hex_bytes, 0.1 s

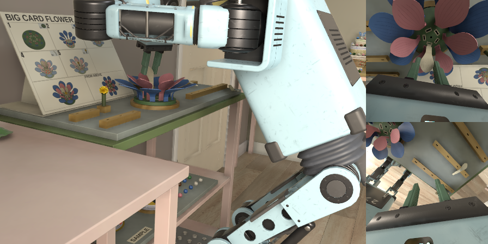R 52 23 1454, 0 100 1, -42 -1 91, 40. L -100 159 1274, -18 96 19, -71 0 -71, 33. Base. Camera 1085, 1 25 97, 100 -5 0

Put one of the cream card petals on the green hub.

800800800800800800A1E803803811800800800B9C800800800
